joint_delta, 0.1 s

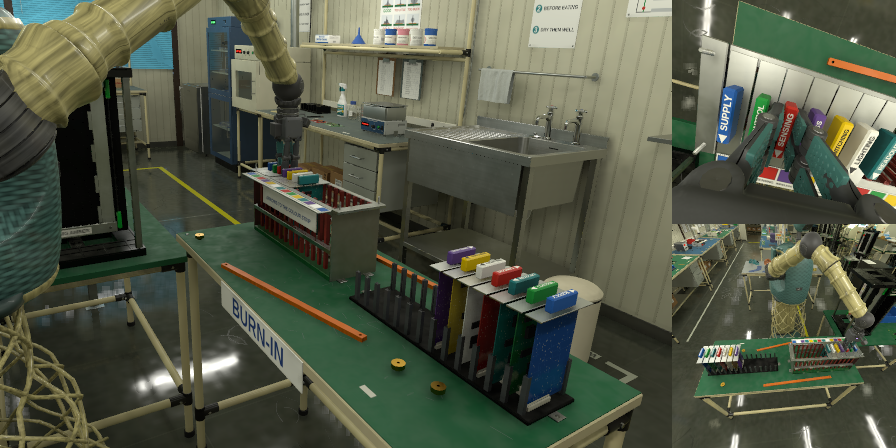R joints 126 -12 24 74 -16 -54 43, 844 108 205, 0 -1 -100, -17 -98 0, 12. Torso joints 671. Base. Camera -84 -1080 538, 65 69 -32, 73 -68 4

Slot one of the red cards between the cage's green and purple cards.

R492497496501498512501488 T499 B500500500
